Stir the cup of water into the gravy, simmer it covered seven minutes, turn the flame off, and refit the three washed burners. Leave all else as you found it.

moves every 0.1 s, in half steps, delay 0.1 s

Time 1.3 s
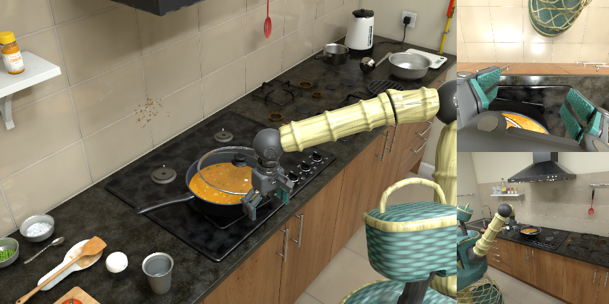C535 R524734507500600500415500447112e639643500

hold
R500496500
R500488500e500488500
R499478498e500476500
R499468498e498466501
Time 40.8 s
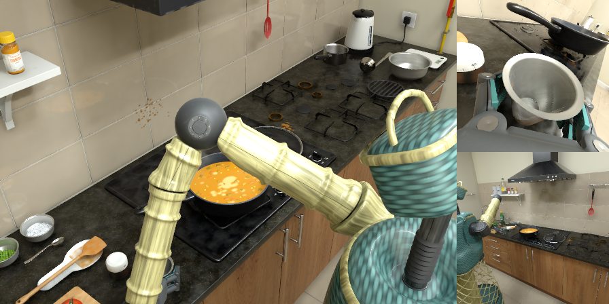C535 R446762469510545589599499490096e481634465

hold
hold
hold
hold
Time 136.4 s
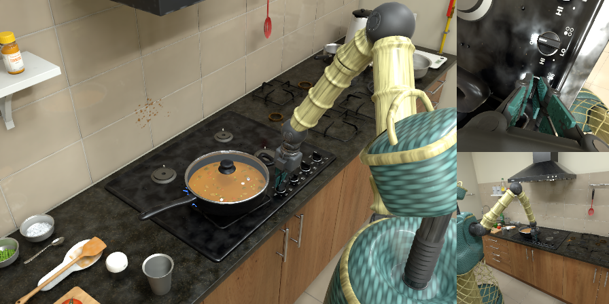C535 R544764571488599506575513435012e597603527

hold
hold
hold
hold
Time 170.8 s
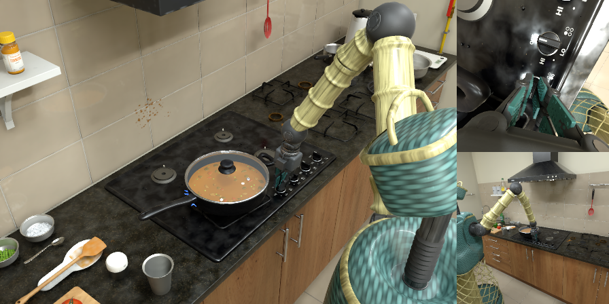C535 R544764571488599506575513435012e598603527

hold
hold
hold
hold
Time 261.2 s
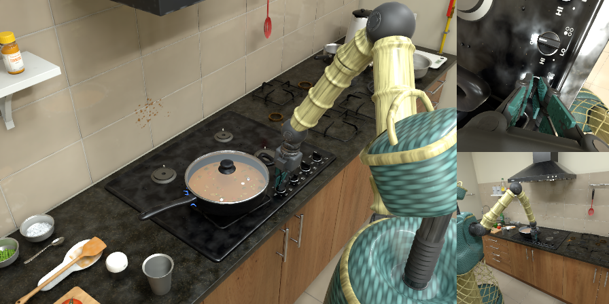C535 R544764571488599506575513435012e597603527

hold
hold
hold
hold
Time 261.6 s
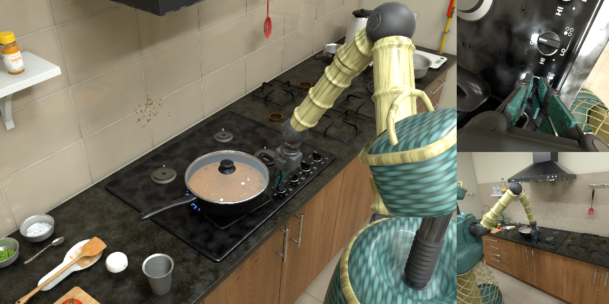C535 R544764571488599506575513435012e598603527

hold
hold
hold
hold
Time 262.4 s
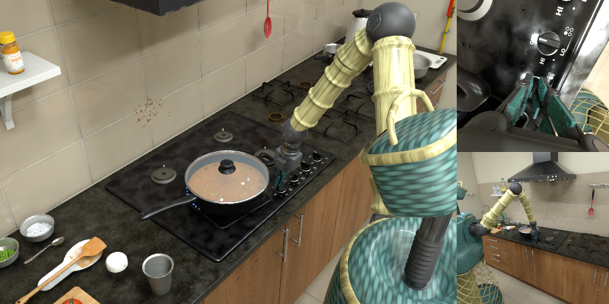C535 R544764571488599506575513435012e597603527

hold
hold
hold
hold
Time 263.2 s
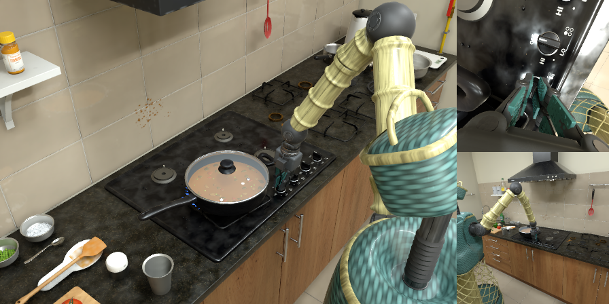C535 R544764571488599506575513435012e598603527

hold
hold
hold
hold
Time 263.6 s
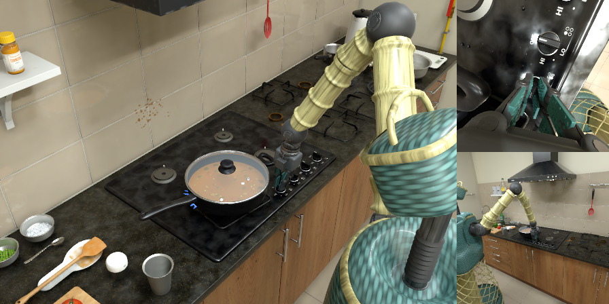C535 R544764571488599506575513435012e597603527

hold
hold
hold
hold
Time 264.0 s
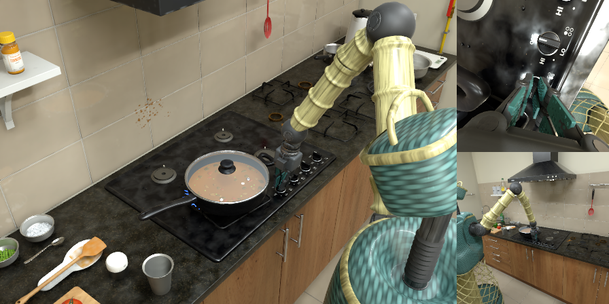C535 R544764571488599506575513435012e598603527

hold
hold
hold
hold
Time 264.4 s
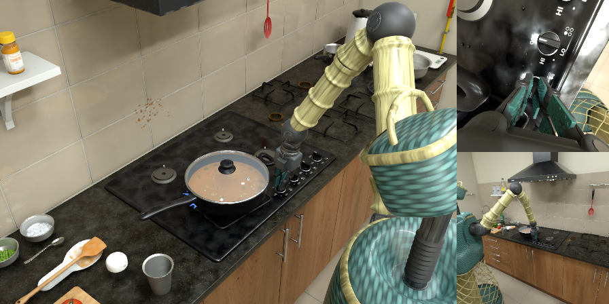C535 R544764571488599506575513435012e598603527

hold
hold
hold
hold
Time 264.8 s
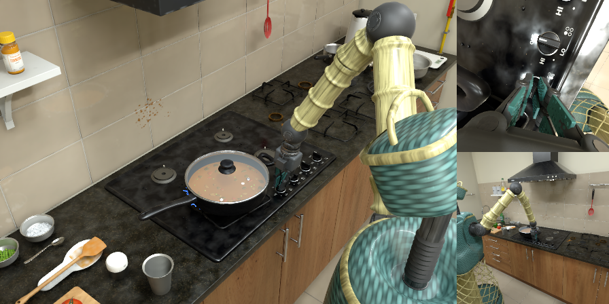C535 R544764571488599506575513435012e597603527

hold
hold
hold
hold
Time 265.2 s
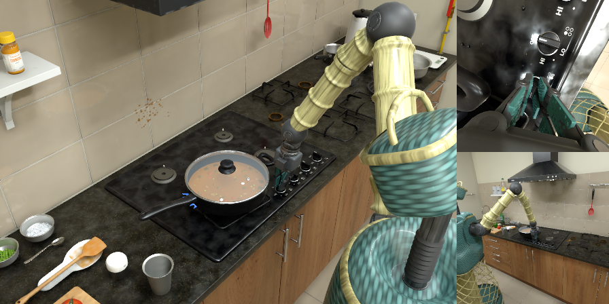C535 R544764571488599506575513435012e598603527

hold
hold
hold
hold
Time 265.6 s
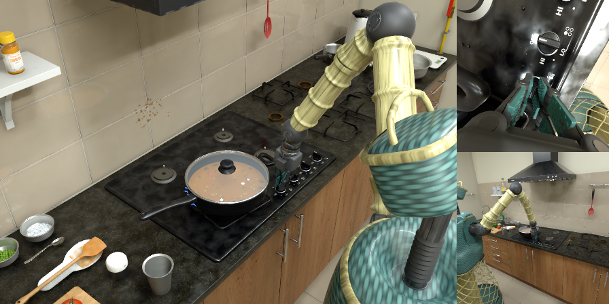C535 R544764571488599506575513435012e598603527

hold
hold
hold
hold
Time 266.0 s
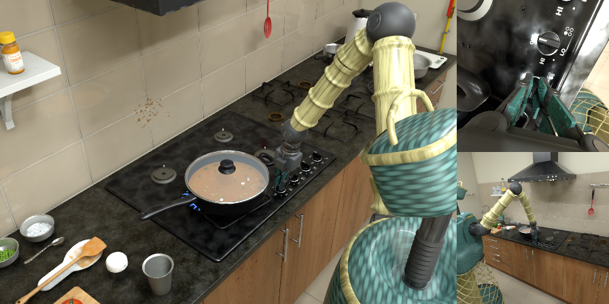C535 R544764571488599506575513435012e597603527

hold
hold
hold
hold
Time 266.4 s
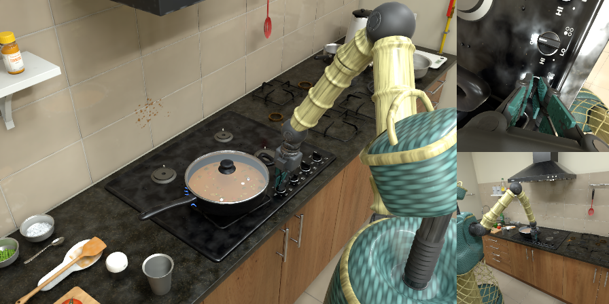C535 R544764571488599506575513435012e598603527

hold
hold
hold
hold
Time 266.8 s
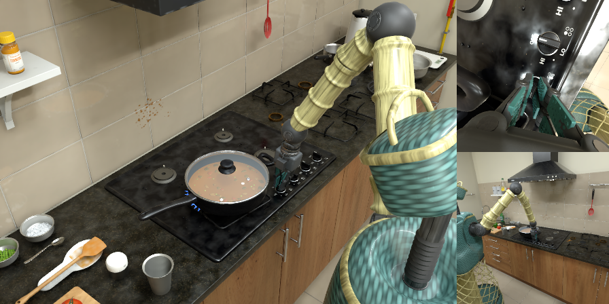C535 R544764571488599506575513435012e598603527

hold
hold
hold
hold
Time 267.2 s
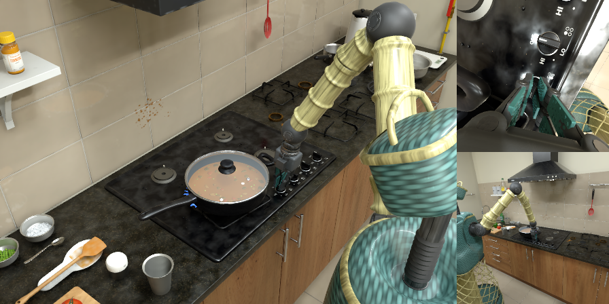C535 R544764571488599506575513435012e597603527

hold
hold
hold
hold
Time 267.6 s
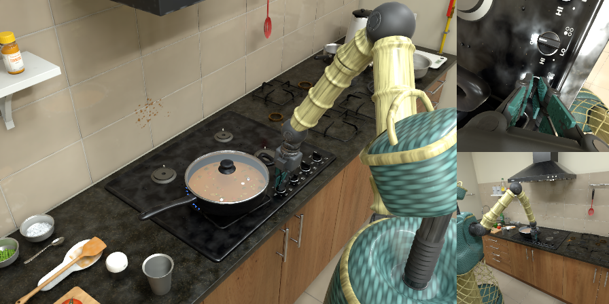C535 R544764571488599506575513435012e598603527

hold
hold
hold
hold
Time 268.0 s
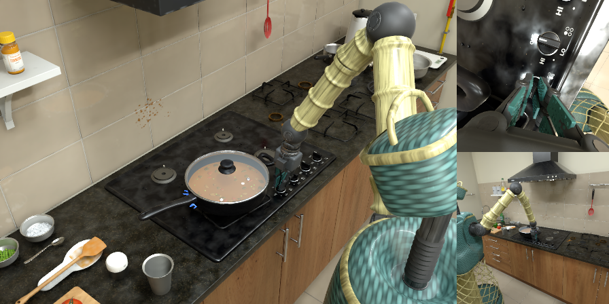C535 R544764571488599506575513435012e598603527

hold
hold
hold
hold
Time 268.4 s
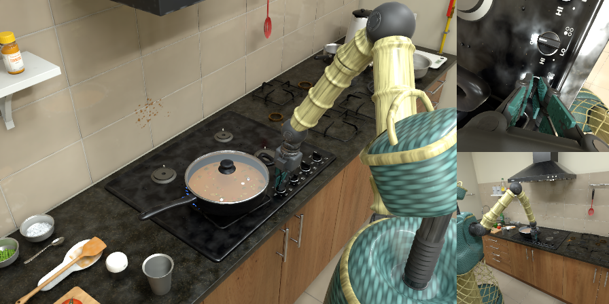C535 R544764571488599506575513435012e597603527

hold
hold
hold
hold
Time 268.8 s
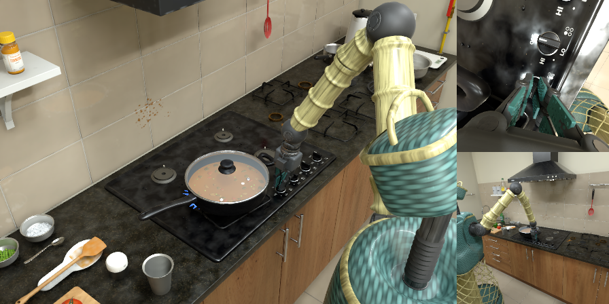C535 R544764571488599506575513435012e598603527

hold
hold
hold
hold
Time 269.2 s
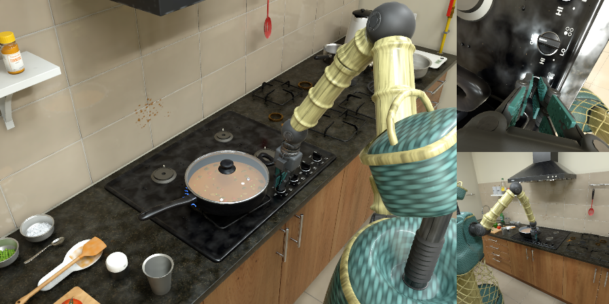C535 R544764571488599506575513435012e598603527

hold
hold
hold
hold
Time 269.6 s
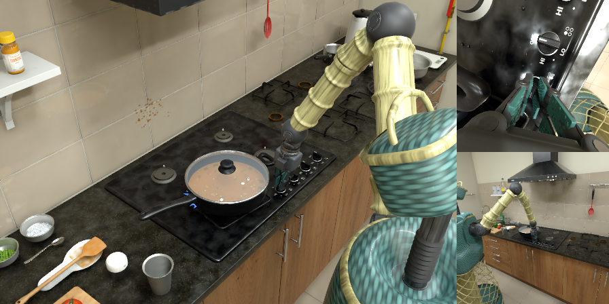C535 R544764571488599506575513435012e597603527

hold
hold
hold
hold
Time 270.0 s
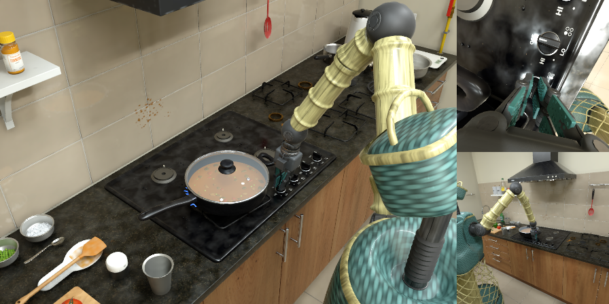C535 R544764571488599506575513435012e598603527

hold
hold
hold
hold
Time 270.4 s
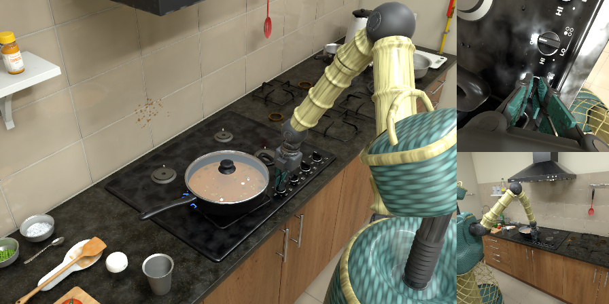C535 R544764571488599506575513435012e598603527

hold
hold
hold
hold
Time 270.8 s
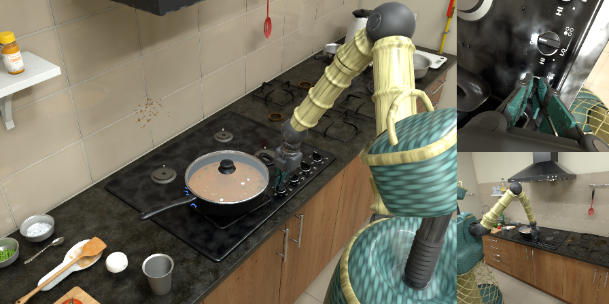C535 R544764571488599506575513435012e597603527

hold
hold
hold
hold
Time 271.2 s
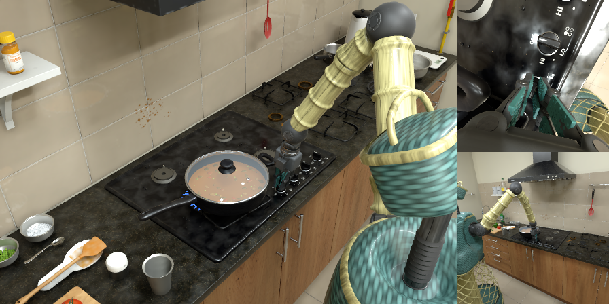C535 R544764571488599506575513435012e598603527

hold
hold
hold
hold
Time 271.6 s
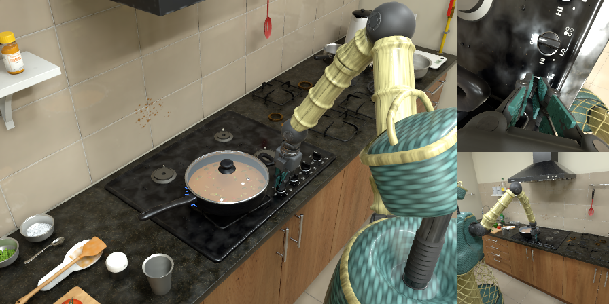C535 R544764571488599506575513435012e598603527

hold
hold
hold
hold
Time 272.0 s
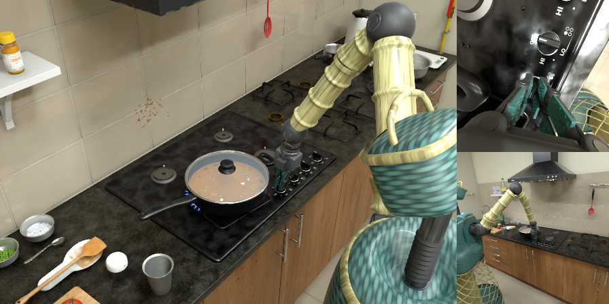C535 R544764571488599506575513435012e597603527

hold
hold
hold
hold
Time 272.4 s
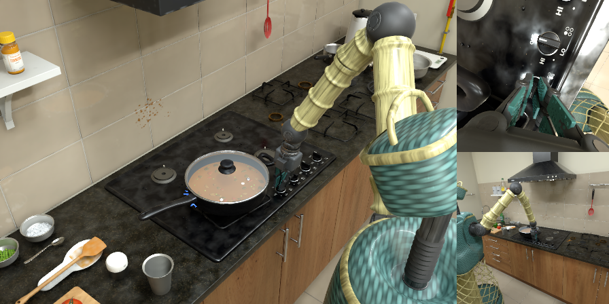C535 R544764571488599506575513435012e598603527

hold
hold
hold
hold
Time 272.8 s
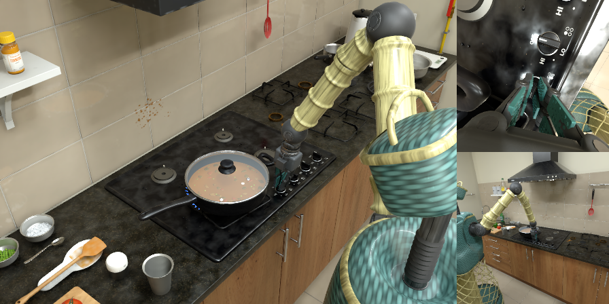C535 R544764571488599506575513435012e598603527

hold
hold
hold
hold
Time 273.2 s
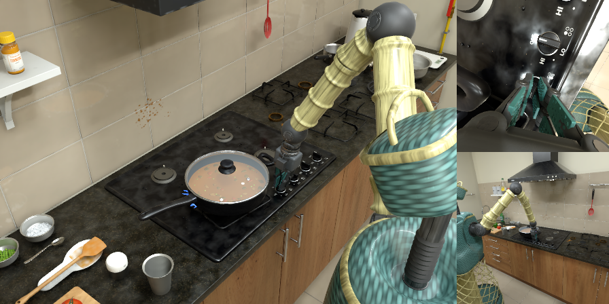C535 R544764571488599506575513435012e597603527

hold
hold
hold
hold
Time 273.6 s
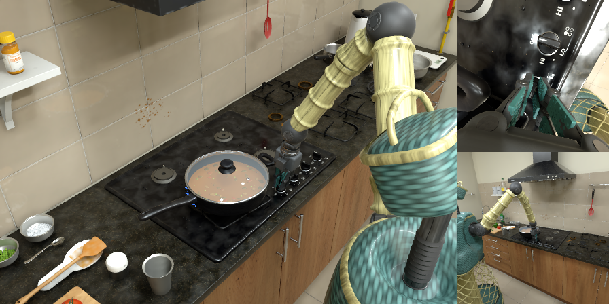C535 R544764571488599506575513435012e598603527

hold
hold
hold
hold
